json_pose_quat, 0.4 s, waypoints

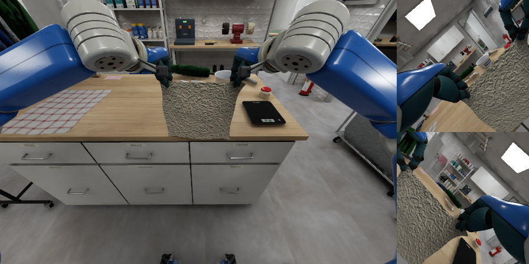R 559 -113 1114, 41 9 -91, 89 19 42, 0, tips 16 44 125, 23 55 127, 4 45 124. L 559 96 1115, 41 -9 -91, -89 19 -42, 0, tips 15 -42 125, 22 -51 126, 6 -53 127. Base. Head 0 41. Camera 137 0 1285, 75 0 -66, 0 -100 0
{"right": {"position": [0.559, -0.113, 1.114], "rotation": [0.135, 0.614, 0.759, 0.169], "gripper": 0.000, "thumb": [0.016, 0.044, 0.125], "index": [0.023, 0.055, 0.127], "middle": [0.004, 0.045, 0.124]}, "left": {"position": [0.559, 0.096, 1.115], "rotation": [0.133, -0.613, 0.760, -0.170], "gripper": 0.000, "thumb": [0.015, -0.042, 0.125], "index": [0.022, -0.051, 0.126], "middle": [0.006, -0.053, 0.127]}, "base": [0.000, 0.000, 0.000], "head": [0.001, 0.719]}

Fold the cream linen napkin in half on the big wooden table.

{"right": {"position": [0.558, -0.114, 1.107], "rotation": [0.136, 0.615, 0.758, 0.168], "thumb": [0.020, 0.082, 0.104], "index": [0.017, 0.023, 0.111], "middle": [0.006, 0.034, 0.118]}, "left": {"position": [0.557, 0.098, 1.106], "rotation": [0.134, -0.614, 0.760, -0.168], "thumb": [0.021, -0.079, 0.104], "index": [0.018, -0.026, 0.112], "middle": [0.005, -0.036, 0.118]}}
